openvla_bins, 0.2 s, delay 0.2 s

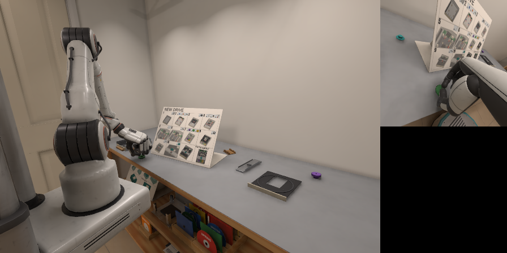R -276 171 1100, 11 94 32, 99 -13 4, 0, tips 25 53 155, 26 79 157, 9 62 97, -14 57 86, -30 57 78. Base. Camera 419, -7 -97 -23

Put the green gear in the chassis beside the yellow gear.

127 120 127 128 128 128 0 128 128 128 128 128 128 128 128 127 128 129 127 128 128 127 128 128 128
